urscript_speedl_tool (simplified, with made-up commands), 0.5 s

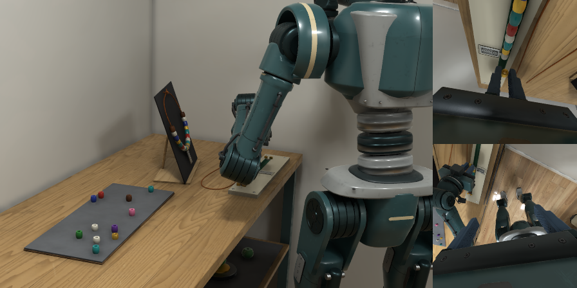R 299 240 1621, 0 100 0, 97 0 24, 110. L 137 539 1713, 18 87 45, -94 1 35, 15. Base. Camera 601, 1 28 96, 100 -4 0

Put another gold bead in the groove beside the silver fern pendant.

right: speedl(in_tool([0.000, 0.000, 0.000, 0.00, 0.00, 0.00]), a=5)
right: rq_move(0)
left: speedl(in_tool([-0.017, -0.009, 0.023, 0.00, -0.03, 0.01]), a=5)
left: rq_move(228)
set_base([0.000, 0.000, 0.000])
